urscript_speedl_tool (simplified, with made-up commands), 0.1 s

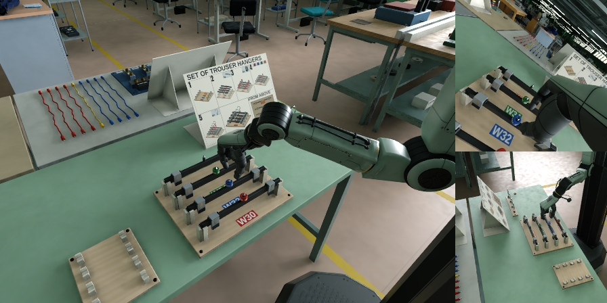R 23 574 617, 0 100 0, -60 0 80, 20, tips 20 28 149, 20 83 150, 8 53 79, -14 49 72. Base. Camera 709, 1 63 77, 100 -2 0

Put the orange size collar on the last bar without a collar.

speedl(in_tool([-0.212, 0.101, -0.005, 0.00, 0.00, 0.00]), a=5)
rq_move(206)
set_thumb([0.000, 0.000, 0.000])
set_index([0.000, 0.000, 0.000])
set_middle([0.000, 0.000, 0.010])
set_ring([0.000, -0.003, 0.012])
set_base([0.000, 0.000, 0.00])
